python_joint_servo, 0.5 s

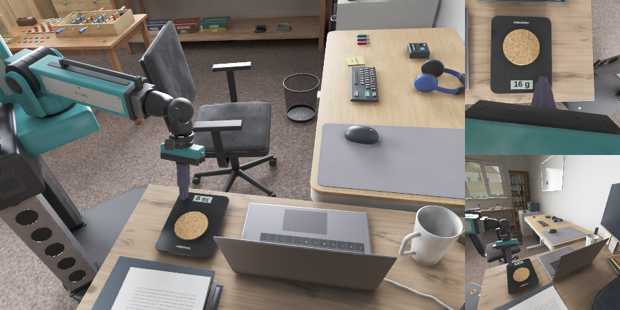R joints 53 81 15 -22 -82 93, 285 -484 18, -30 -22 -93, -60 80 0, 0. Torso joints 587. Camera 148 -1215 774, 31 69 -66, 85 -50 -13
arm.servo_j([0.932, 1.419, 0.015, -0.386, -1.429, 1.629])
arm.gripper.move(0.000)
torso.move(0.587)

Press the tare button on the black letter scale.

arm.servo_j([0.933, 1.409, 0.016, -0.385, -1.419, 1.632])
